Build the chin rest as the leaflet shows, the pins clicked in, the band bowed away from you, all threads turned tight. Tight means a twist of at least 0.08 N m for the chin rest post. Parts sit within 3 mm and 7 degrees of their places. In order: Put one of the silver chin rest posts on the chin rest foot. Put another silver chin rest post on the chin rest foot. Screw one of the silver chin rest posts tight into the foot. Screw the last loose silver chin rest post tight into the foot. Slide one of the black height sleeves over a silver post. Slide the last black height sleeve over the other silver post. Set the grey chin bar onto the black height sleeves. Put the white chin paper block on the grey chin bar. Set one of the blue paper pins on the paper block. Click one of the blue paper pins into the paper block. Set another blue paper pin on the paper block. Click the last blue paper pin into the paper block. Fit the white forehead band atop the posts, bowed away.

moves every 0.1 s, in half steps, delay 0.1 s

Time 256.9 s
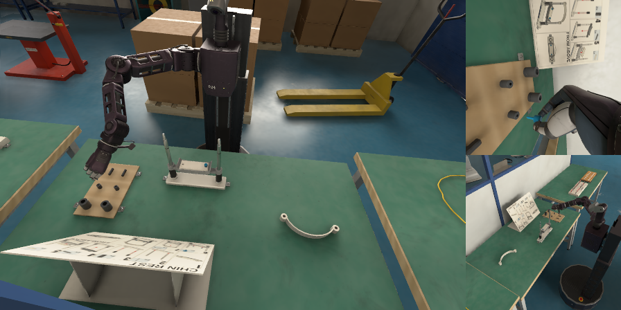C547 R379663373436577492512500401002t512529605i513550606m505537556r491535550l482534545e390601458

R593442556498490499500
R594442553498490499500
R593444552498490499500
R595444551499490497500e501464512
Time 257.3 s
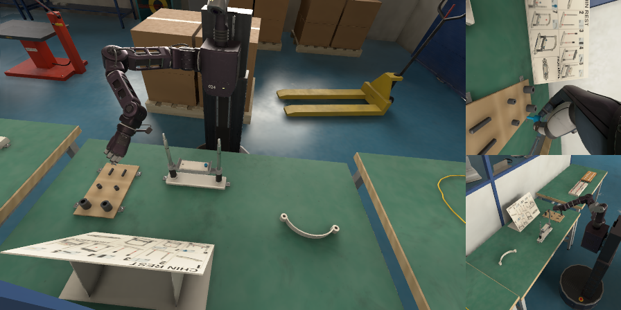C547 R396651383437577486518498402002t512529605i513550606m505537556r491535550l482534545e386594465

R596446549499490497500
R599448548499490497500
R601450545499488497500
R602452541500488500500
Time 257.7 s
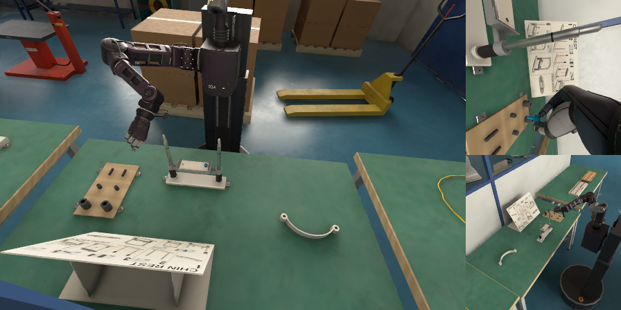C547 R415641392440578481525496403002t512529605i513550606m505537556r491535550l482534545e386588466

R606454538500486500500e542442474
R609460531501484498500e557426470
R612468521501482498500e565426467
R611484501501478498500e568454456
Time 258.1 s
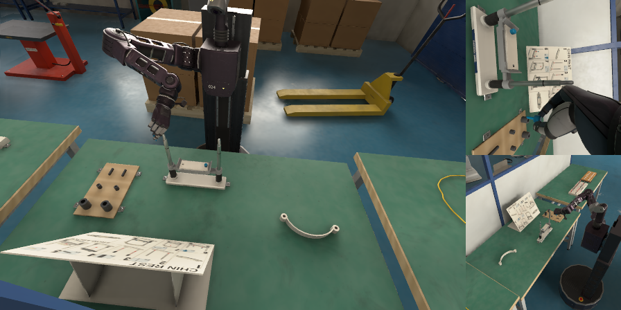C547 R435633399443578475535495406002t512529605i513550606m505537556r491535550l482534545e394578462

R605502480500474500500
R589524454502474501500
R567542439501474503500
R543550439499478502500e523548458
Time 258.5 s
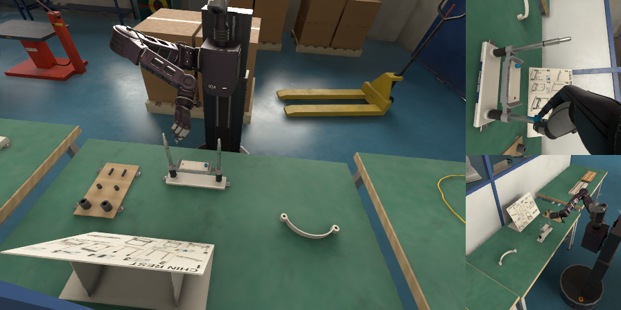C547 R454635393447578467550496413002t512529605i513550606m505537556r491535550l482534545e407572452

R525552448499482502500
R512552466
R505546485
R502530496498498499500
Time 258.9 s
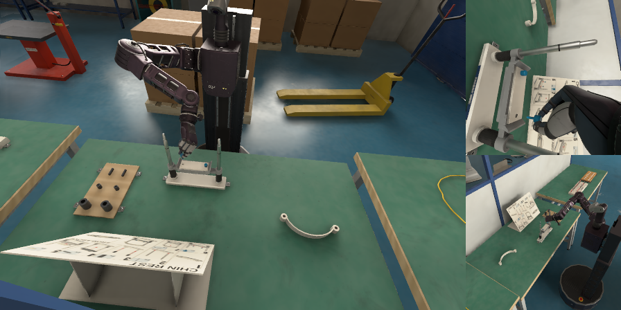C547 R459645384450577462558497419002t512529605i513550606m505537556r491535550l482534545e411581445

hold
hold
hold
hold
R502508501
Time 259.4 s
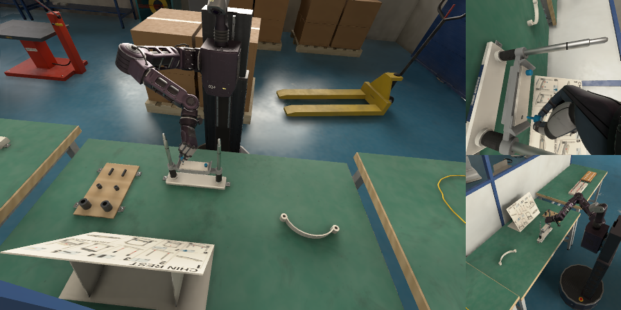C547 R459647384450577461559496419002t512529605i513550606m505537556r491535550l482534545e411584444

R501516503
R501520503
R501518503
R502518501
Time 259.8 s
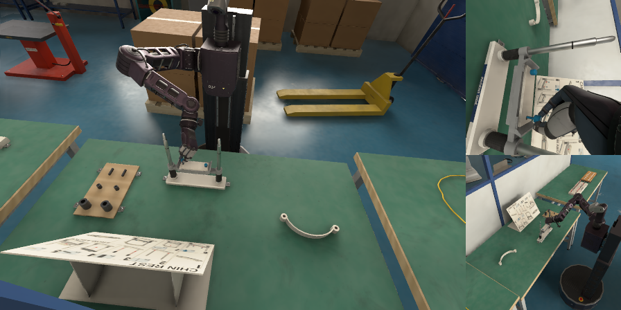C547 R459650384450577461559496419002t512529605i513550606m505537556r491535550l482534545e411585443

R502518501
hold
hold
hold
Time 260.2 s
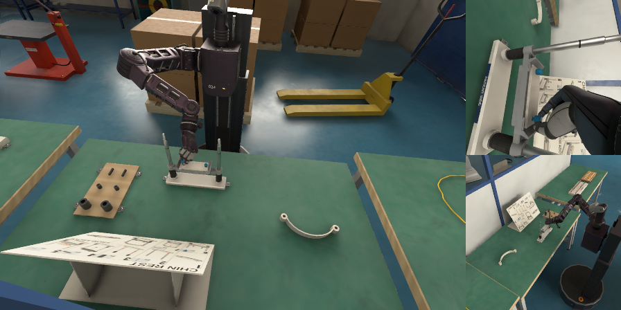C547 R459653384450577461559496419002t512529605i513550606m505537556r491535550l482534545e411587442

Rt501506499i501494499
Rt500502500i500498500
Rt500499500i500501500
Rt500497499i500503499
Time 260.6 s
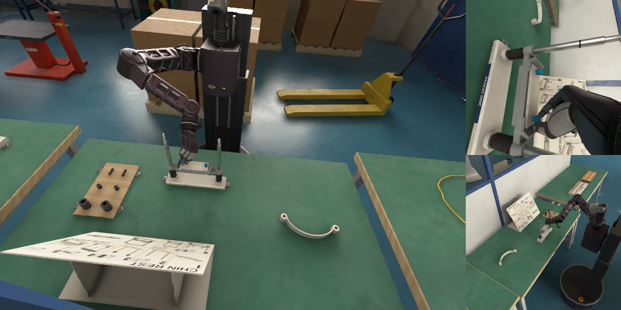C547 R459653384450577461559496419003t512528605i513550606m505537556r491535550l482534545e411588442

R502500501t500495499i499505499
Rt500496500
Rm500500502r500500502l500500501
Ri500501500m500499503r500500503l500500502
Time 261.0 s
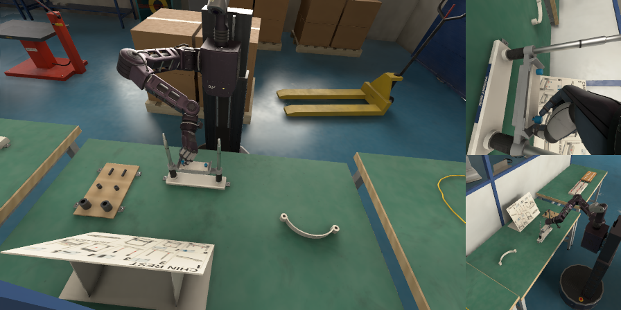C547 R459653384450577461559496419010t512524604i513555605m505537556r491535550l482534545e411588442

Rt501500500m500499504l500500503
Rm500499503r500500502
Rm500500502r500500502
R502490501505500494500m500500502l500500501
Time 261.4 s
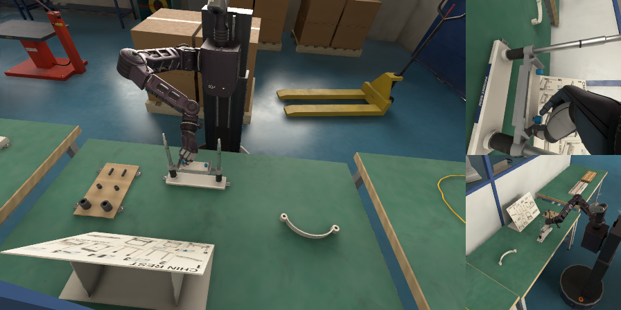C547 R459653384450577461559496419010t512523605i513555605m505536560r491535553l482534548e411588442

R502480501511500486500
R500474500516502481500r500500501
R502476501515502483500m500501501
R503484499510500489500
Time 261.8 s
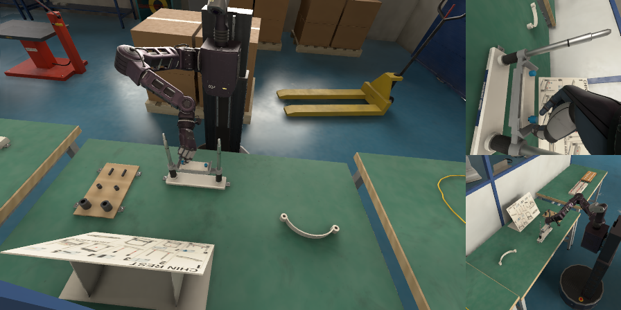C547 R459650384457584467558497418010t513523605i513555605m505536562r491535554l482534549e409585444

Rr500499501l500499501
R502498501501500498500
hold
Rl501500501
hold
R502498501t500505500i500496500
R502498501505500494500
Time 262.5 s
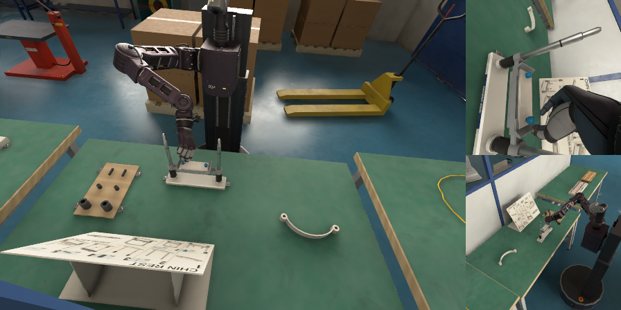C547 R459649384461587470558498418010t513523605i513555605m505537562r491534555l482533550e408584445

R500496500511500486500t500505500i500496500
R498496499516502481500t500505500i501495500
R500498500516502481500t500505500
R501498498516502481500t500505500i501495500
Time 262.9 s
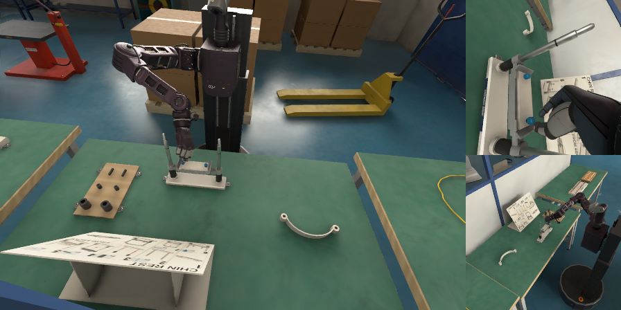C547 R459649384467591476557499418002t513529605i513551605m505537562r491534556l482533550e406584447

R501500498514500480500t500505500i500495500
R500504500511500487500t500505500i500495500
R501510503t500503500i500496500
R502514501t501512495i502488495m500500499r500500499l500500499
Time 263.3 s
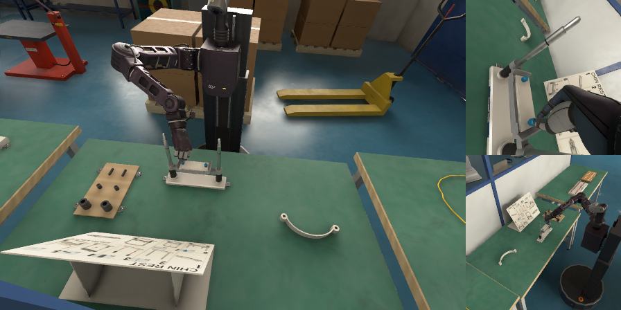C547 R459649384479597485557500418000t513534605i514546606m505537562r491534556l482533550e404585448

R502514501t503525488i505475487m500500497r500500498l500500498
R502514501t506539475i509463473r500500497
R501518503t506536478i508466477m500500497l501500498
R500520500t506531483i506471482m500500497r500500498l501500498
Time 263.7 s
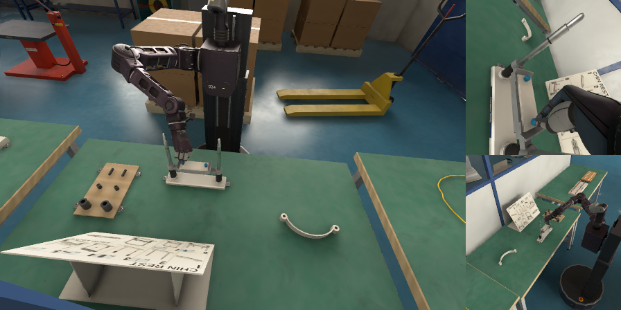C547 R459651384479597485557500418000t511537604i514542605m505537560r491534554l482533549e404586447

R500518500t508519489i503486490r500500498
Ri502492494m500500498r500500498l500500498
Rt508517490i502491493r500500498l500500498
Rt509517490i503489492r500501498
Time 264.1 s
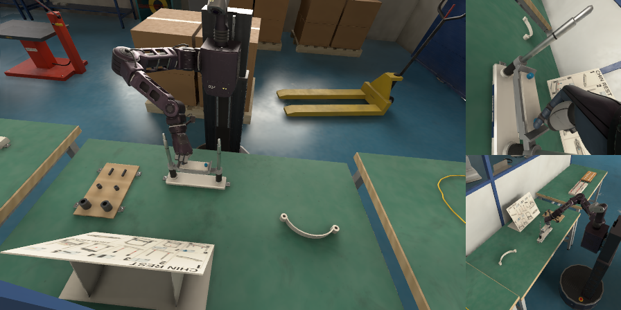C547 R459654384479597485557500418000t507549598i517526597m505539558r492533551l482533547e404588447

Rt508517489i503488491m500499499l500501499
Rt508518489i503488490r500501499l500501499
R502486501t507513492i502492493m500499500
R502464501t503496501i499511505r500500502l500500501
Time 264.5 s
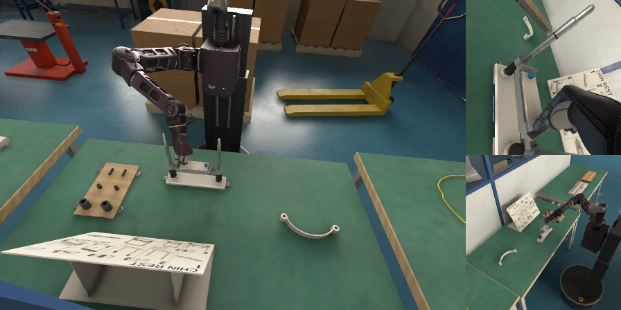C547 R459654384479597486557500418000t509552597i518521594m505541558r492534549l482534545e404588447

R502446501t499478506i496529512m500497503r500500502l501498503
R502438501t498471506i497534512m500497502r500499505l500499505
R502450501i498528509
Ri498515503m500498502r500500504
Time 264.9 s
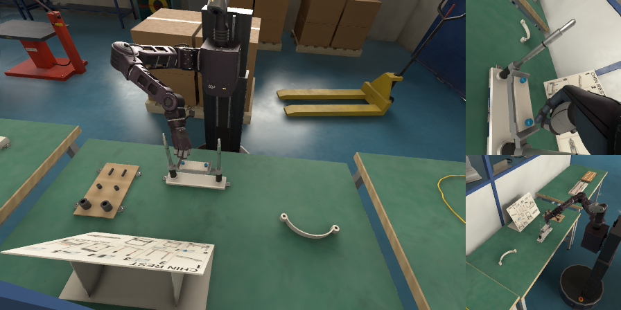C547 R459646384479597485557500418000t507538601i516542603m505538560r492534552l482533547e404583449

Rt504494501i499505500r500500502
Ri500501500m500499501
Rt504499501
Ri499500500
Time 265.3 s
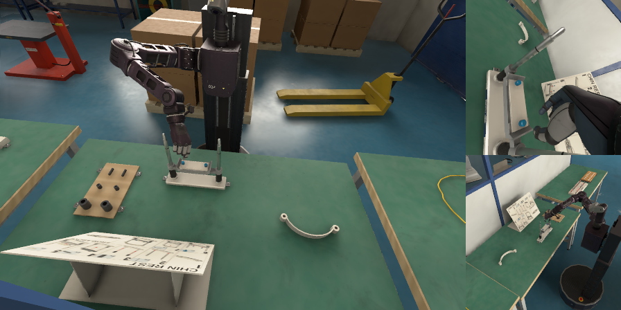C547 R459643384479597485557500418011t510523603i514556606m505537562r492534556l482533550e404582449

R504498502
Rt501499501i499502500m500500501
Rt500493502i500510502m500501510
Rt500481502i501520502m499509528
Rt500473499i504527498m498533539
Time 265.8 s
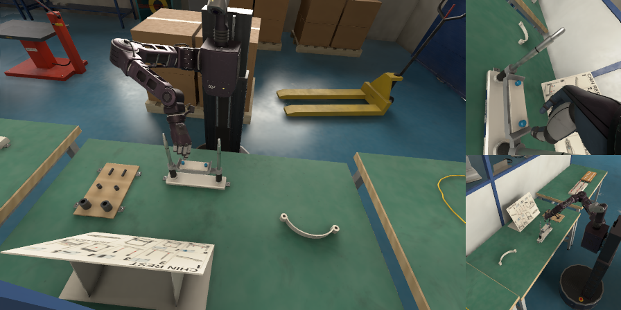C547 R459643384479597485557500418019t512518605i513563607m505536568r492534556l482533550e404582449

Rt501475497i505523496m500550531
Rt501484497i505514497m501539515
Rm502524502
Ri502501500m501510500
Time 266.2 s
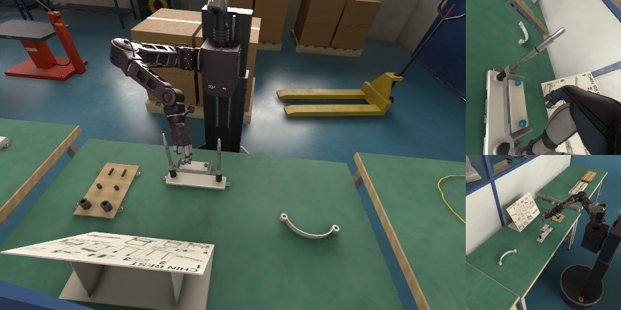C547 R459643384479597485557500418080t513491604i519589604m504583606r492534556l482533550e404582449

hold
Rm500502500
R512488488500512491500t500516501i500488501m500488499
R534470463501532476500e529492481
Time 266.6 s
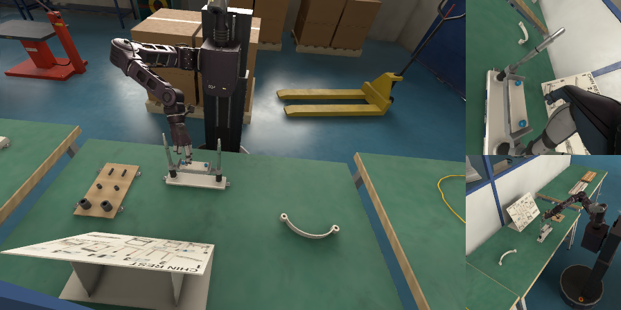C547 R459642384479597486556500417080t513490603i520589604m505589606r492534556l482533550e404582449

R546460447501548462500t500514501i500488500m500489500
R541462442502554454500t500511500i500489500m500488501
R525470445502554450500t500514500i500488500m500488500
R510478447501550447500t500513500i500488500m500488500
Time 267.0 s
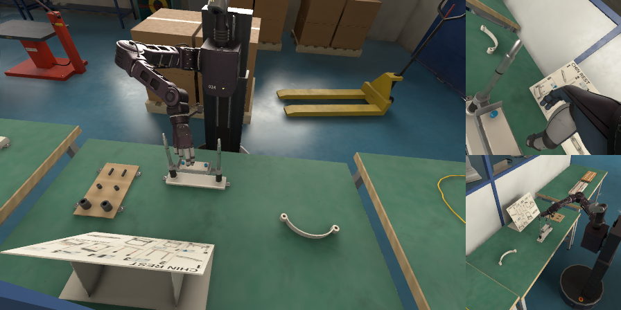C547 R467636374501600491526491404050t513509605i520571606m505573606r492534556l482533550e410581445

R502482445502548445500t500510500i500489500m500488500
R499480442502548445500t500509498i500495499m500494499r500500499
R502478436502548445500t500502500i500496500m500496500r500501500
R508472428501546447500t501509498i499494499m500495499r500500499
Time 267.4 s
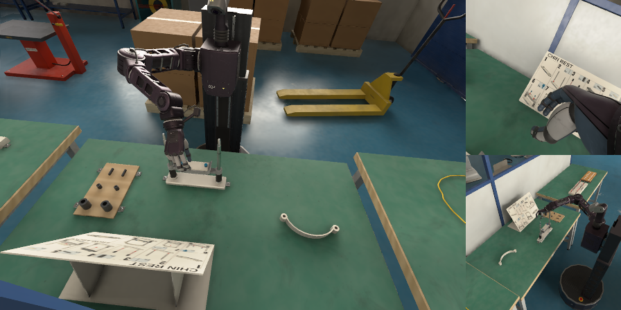C547 R468632362533593487489490401025t513522604i520560605m505560605r492534555l482533550e411587442

R514468427500542451500t502522492i499487497m500488496r500500498l501500498
R517464428499536457500t500505499i500497499m500497499r499500500l501500500
R517474448499526470500t499491502i501504501m500503501r500500501
R510484474
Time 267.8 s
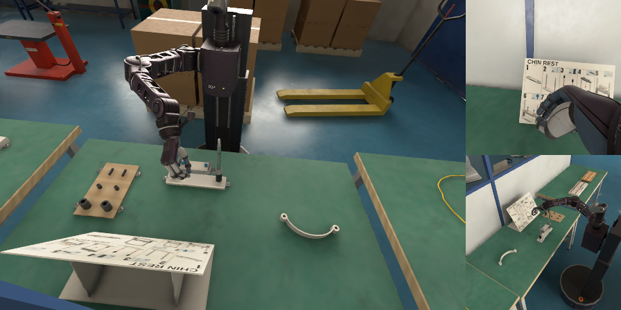C547 R471625348556579476462499408006t514534601i519552604m505553603r491534554l482533549e417591438

hold
hold
hold
B500501501
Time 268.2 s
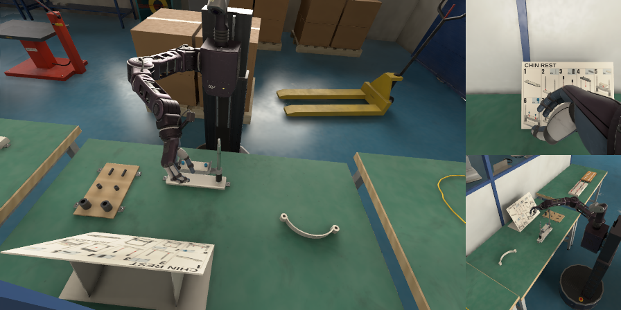C547 R472624346558577474458500409023t513522604i520558605m505558605r492534555l482533550e420592436

B503507508
B508519520
B514533534
B519545546
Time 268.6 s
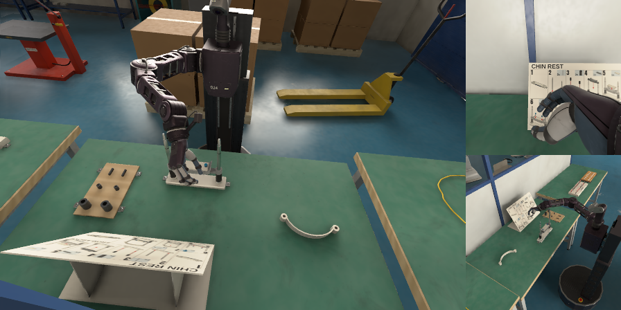C547 R482624343559577475462500408024t513521604i520558605m505558605r492534555l482533550e425592433

B522553555
B522557559
B522557560
R500496504 B521553556
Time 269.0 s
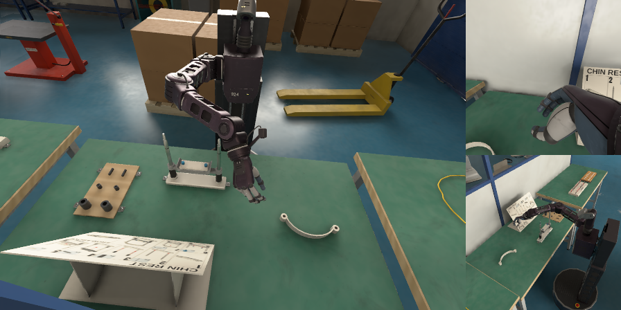C547 R532625331562577486477500403024t513521604i520558605m505558605r492534555l482533550e458592413

B518545548
B514535537
B509521523
hold
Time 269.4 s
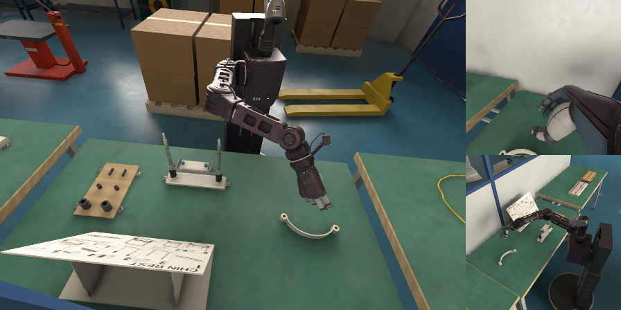C547 R573624329563578494490500400024t513521604i520558605m505558605r492534555l482533550e492592399

hold
hold
hold
hold
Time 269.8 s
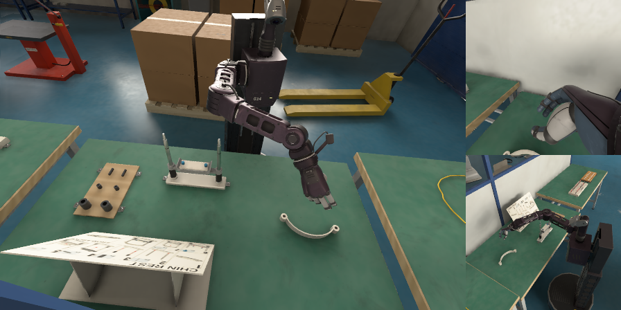C547 R573624329563577494491500400024t513521604i520558605m505558605r492534555l482533550e495592397

hold
hold
hold
R505542498499502493500
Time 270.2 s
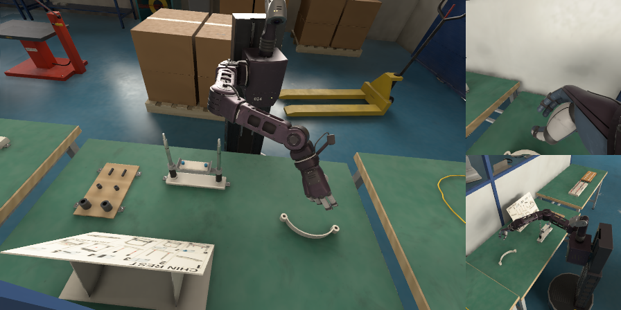C547 R574624329563577494491500400024t513521604i520558605m505558605r492534555l482533550e495592397

R509588495499504488500
R511618492501508489500
R512614490502510496500
R514612489503512512500
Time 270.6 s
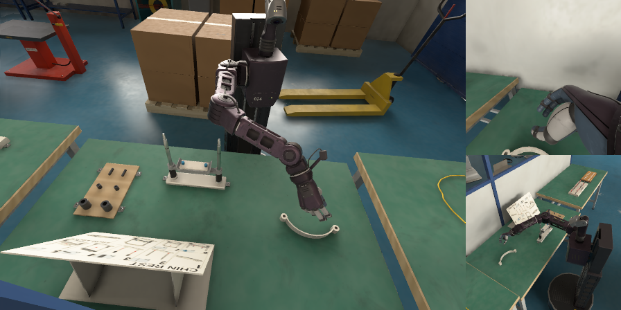C547 R575641327567573492487501401024t513521604i520558605m505558605r492534555l482533550e495600396

R512610488507514528500
R511602492508512544500
R505592498507510550500
R502558501504504538500
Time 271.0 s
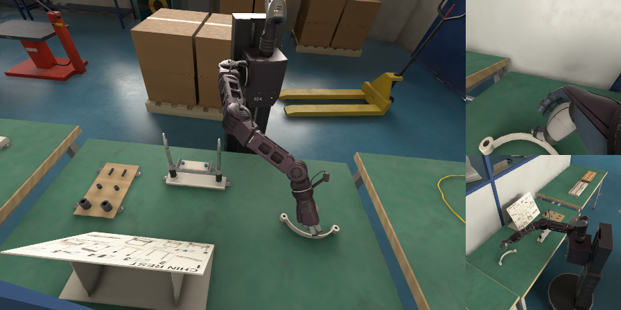C547 R577662325550586490479501402024t513521604i520558605m505558605r492534555l482533550e508610396

hold
hold
hold
hold
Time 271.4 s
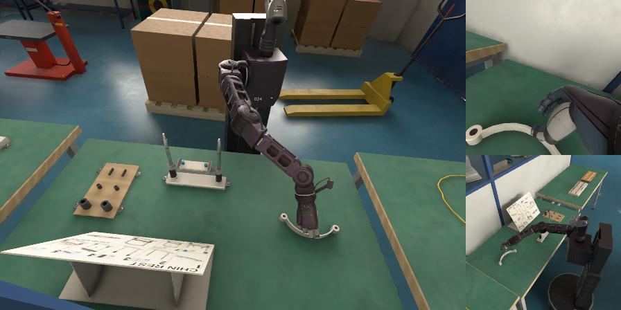C547 R576668325540591491478500402024t513521604i520558605m505558605r492534555l482533550e516612397

R501518503
R501540503
R503552504
R503548504
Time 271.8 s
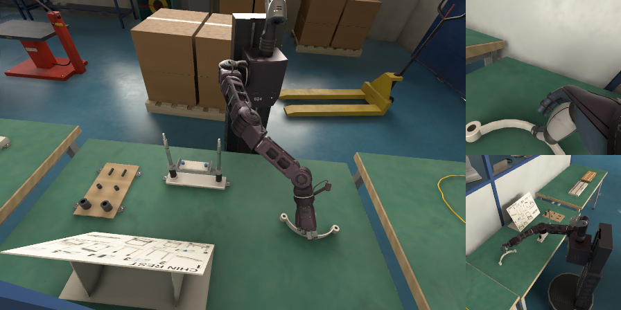C547 R576673325540591491478500402024t513521604i520558605m505558605r492534555l482533550e517614398

R501540503
R499530502
R499518502
hold
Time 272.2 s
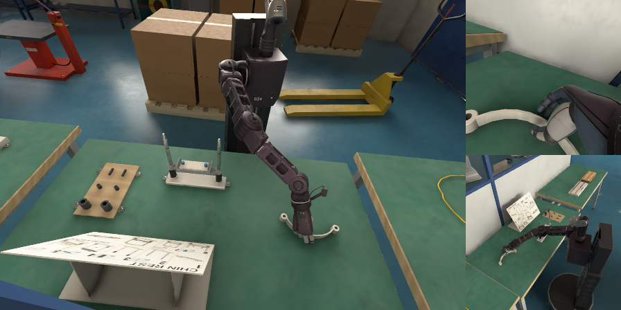C547 R576680325540591491478500402024t513521604i520558605m505558605r492534555l482533550e519620399

hold
hold
Rt500506501i498497501m498496501
hold
Rt500507500i499497500
